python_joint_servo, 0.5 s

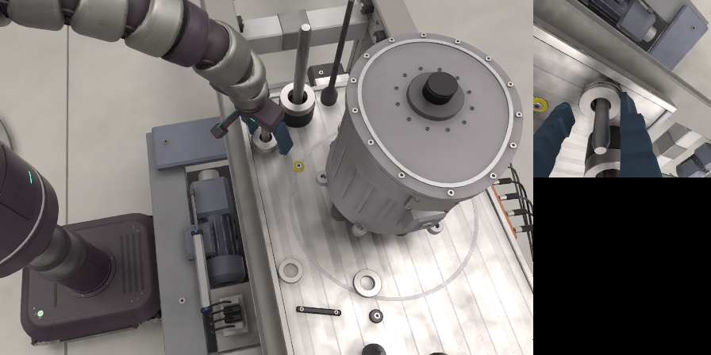R joints -26 23 20 15 0 14 -56, 658 95 30, 9 20 -97, -69 72 9, 80. Torso joints 284. Camera 577 -437 906, 8 41 -91, 98 -19 0
arm.servo_j([-0.462, 0.410, 0.348, 0.261, 0.008, 0.248, -0.970])
arm.gripper.move(0.080)
torso.move(0.284)

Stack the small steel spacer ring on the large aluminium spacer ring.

arm.servo_j([-0.437, 0.379, 0.334, 0.279, -0.062, 0.250, -0.904])
